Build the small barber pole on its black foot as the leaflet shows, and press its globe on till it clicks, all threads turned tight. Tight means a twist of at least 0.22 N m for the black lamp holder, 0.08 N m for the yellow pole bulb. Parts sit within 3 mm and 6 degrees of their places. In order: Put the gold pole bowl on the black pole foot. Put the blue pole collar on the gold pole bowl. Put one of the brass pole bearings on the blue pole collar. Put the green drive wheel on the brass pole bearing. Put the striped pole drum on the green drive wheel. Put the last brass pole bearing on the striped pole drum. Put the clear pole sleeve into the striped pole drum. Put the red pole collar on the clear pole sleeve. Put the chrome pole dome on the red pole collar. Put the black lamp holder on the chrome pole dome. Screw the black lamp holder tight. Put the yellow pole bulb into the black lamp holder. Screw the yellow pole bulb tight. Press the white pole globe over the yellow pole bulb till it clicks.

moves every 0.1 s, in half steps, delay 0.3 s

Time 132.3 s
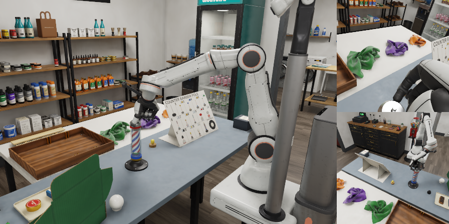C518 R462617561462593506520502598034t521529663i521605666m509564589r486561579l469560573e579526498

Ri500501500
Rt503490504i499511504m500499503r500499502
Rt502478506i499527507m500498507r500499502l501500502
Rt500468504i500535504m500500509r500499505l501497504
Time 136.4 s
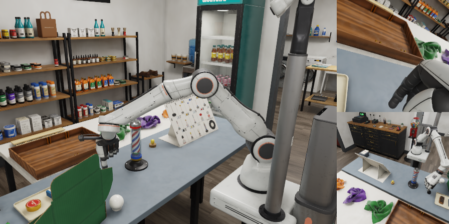C518 R426661530499600499469501595019t521538676i522595678m509562605r486557594l470555585e535552496

R503510501t500511500i500489500
Rt500504499i500495499m500500499r500500499l500500499
Rt501508498i501492497m500500496r500501496l500501497
Rt501514496i502487495m500499495r500500496l501501496
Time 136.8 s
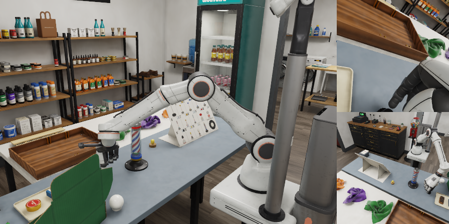C518 R426667529499600499469500595015t522541677i522592678m509562606r486557594l470555585e533553496

R502498499t501515496m500500495r500500496l501501496
Rm500500495r500500496l501501496
Rm500500496r500500496l501501497
Rm500500496r500501496l500501497
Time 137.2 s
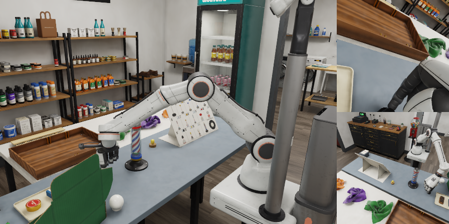C518 R426668530499600499469500595010t521543676i522588677m509562601r486557590l470556581e533553496

R505486502500498500500m500500496r500501496l500501497
R506466504m500500496r500501496l500501497
R510438509500494500500m500500496r499501496l500501497
R514416516500490500500m500501496r499501497l500501497
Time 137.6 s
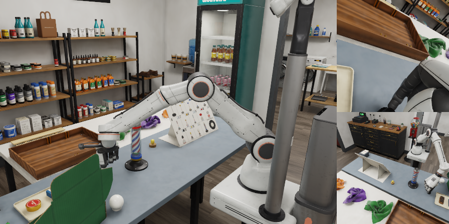C518 R426668529499600499469500595010t521544676i522589677m509562596r486558585l470558577e533553496

R519402523500488500500
R522398526500486500500m500502498r500502499
R527398527499486498500
R529400528499486498500
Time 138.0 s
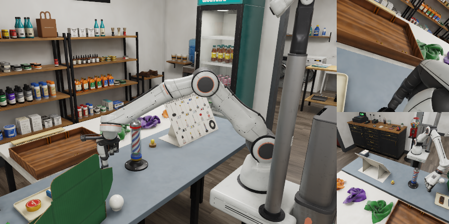C518 R428654532499600499464500593010t521544676i522589677m509563590r486559580l469559573e541545497

R530402532498484501500
R536402534498482501500
R543408536500484500500
R546408539500482500500
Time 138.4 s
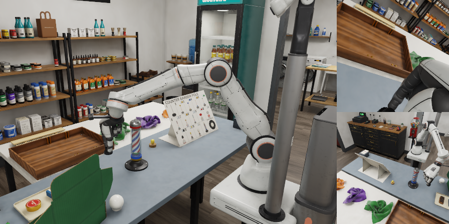C518 R433632538499600499454500589011t521544676i522589677m510564589r486560580l469559572e554536499

R548414540499482498500
R552418543499482498500
R559424547500482500500
R567436550500482500500
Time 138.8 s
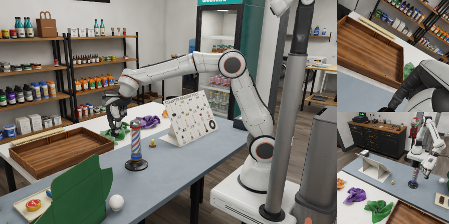C518 R442613546499600499442500582011t521544676i522589677m510564589r486560580l469559572e567530501

R573456555500484500500
R570484553500486500500
R561504546500488500500
R549514536500490500500
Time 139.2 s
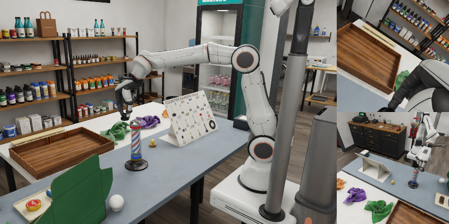C518 R455598557499600499432500573011t521544676i522589677m510564589r486560580l469559572e580526501

R532512523
R514506510
R504500501501500497500
hold
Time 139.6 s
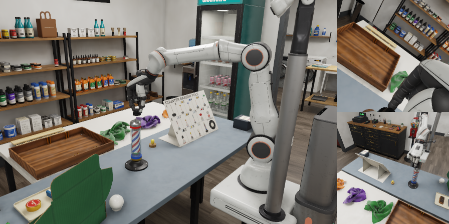C518 R466599566499600498426500567011t521544676i522589677m510564589r486560580l469559572e586525500

hold
R494500489
R486502478
R482502473
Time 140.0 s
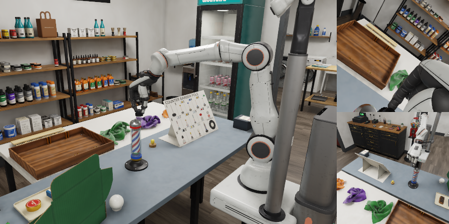C518 R467600566500600499426501567011t521544676i522589677m510564589r486560580l469559572e586525500

R485502476
R492504484
R498506494
R503506501499500503500
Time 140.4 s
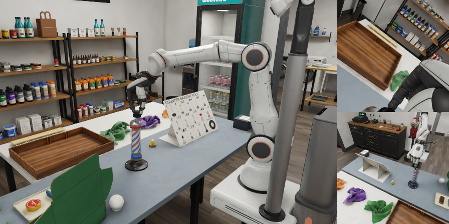C518 R463600561500600499426501567011t521544676i522589677m510564589r486560580l469559572e584525500

R504506501
R504506501t503513497r499501499
R503506501
R503508501
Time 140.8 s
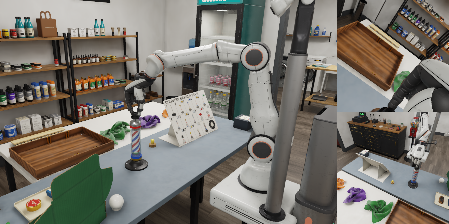C518 R463602561499600499426501567011t521544676i522589677m510564589r486560580l469559572e584525500

R502506499
R504504499
hold
hold
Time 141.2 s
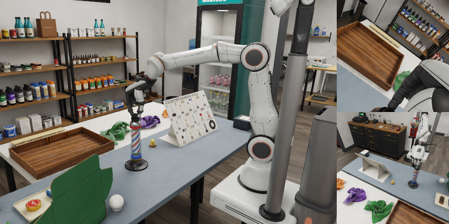C518 R463604561499600498426501567011t523544676i522589677m510564589r485561579l469559572e584525500

R504502499499520498500
R504502499499542498500
R504502499500560500500t500513496
R504502499502572499500
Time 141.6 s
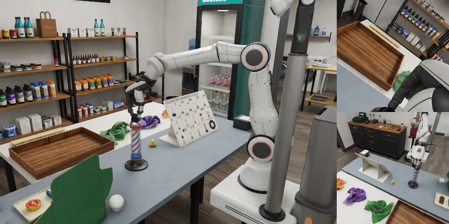C518 R463604561499600498432501574011t523545676i522590677m510564589r485561579l469559572e584525500

R504502499501578497500
R504502501501586497500
R504502501501590497500
R504502499501590496500
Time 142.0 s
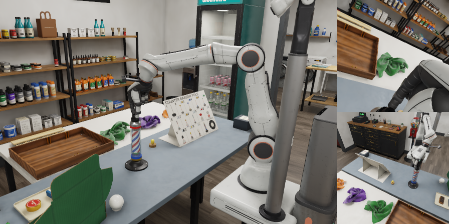C518 R463604561498600499480501598011t522545676i522589677m509564589r485561579l469559572e576527500

R504502499499586496500
R504502501499578496500
R504502501499572496500
R504502501499568498500
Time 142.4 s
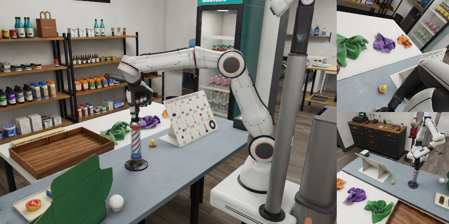C518 R463604560497600500537501593011t522544676i522589677m509564589r485561579l469559572e558534503

R506500500499562498500
R506500498499548496500
R504502499499528498500
hold
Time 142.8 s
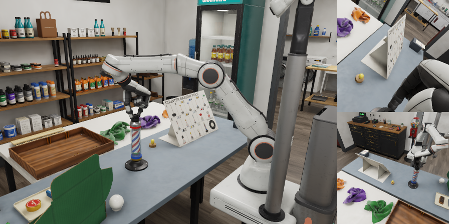C518 R463604560498600501577501564011t521544676i522588677m510564589r485561579l469559572e542546508

hold
hold
R504498501500500500500
hold
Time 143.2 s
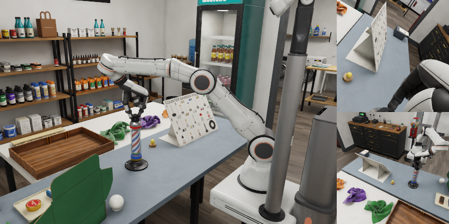C518 R463604560498600502584501554011t521544676i522588677m510564589r485561579l469559572e538550510

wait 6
R504500501500498500500t502513497i501490498
Rt501506499i500496499r501500500l499500500
R506500500499498498500t500499500i500500499
R506502500499496498500i500501500
R504500501500478500500t500499500i500502500
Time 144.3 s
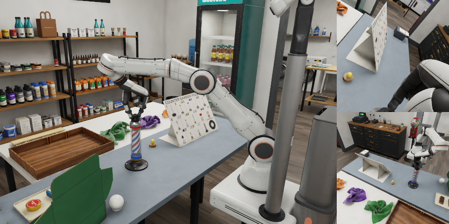C518 R463604560498600501584501555012t521543676i522589677m510564589r486561579l468559572e538550510

R504498501500460500500t500499499i500503500r499500500l501500500
R504496499501444502500t500497500i500504500
R502498499501432502500t500492500i500507501m500497505r499500504l501500504
R504496499499426503500i500507501m500499508r500498505l501497507
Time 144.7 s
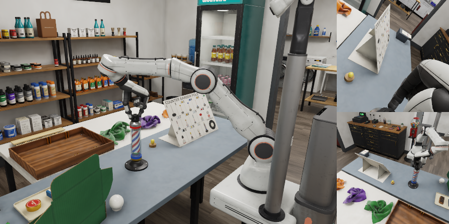C518 R463604561499600501577500564015t521541676i522590677m509564589r486561579l468559572e542546508

R504496501499420503500i499505500m499499508r500497510l502495506
R503496501501416504500t500499500m499500509r500499506l501498506
R502498499501412504500i499501500m500499507r500501505
R502498499499410504500m500499505r500500503l501501504
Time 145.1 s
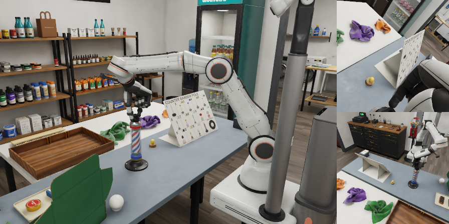C518 R463605561500600499536501593026t521533676i522598678m509563595r486559584l469557577e559534503

R504498501499416504500m500500503r500498504
R504498501501424504500r500499502
R503498501499430504500r500499502l500499501
R503498501499436504500m500501501r500500501
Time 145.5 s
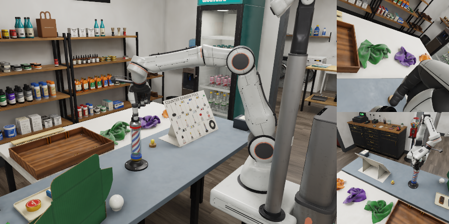C518 R463605561501600498465502594027t521533676i521601678m509561604r486558592l470556583e576527500

R503496501499444504500
R503498501499450504500
R503498501499450504500
R503498501499448503500
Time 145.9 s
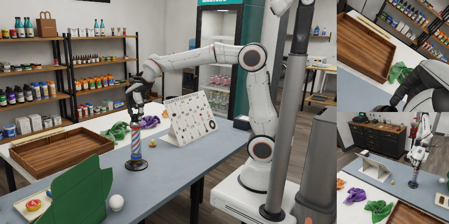C518 R463606560501600499429502570027t521533676i521601678m509562605r486557594l469555585e583525500

R503498501499450503500
R501498502499450503500
R501498502499448503500
R501498502498442501500
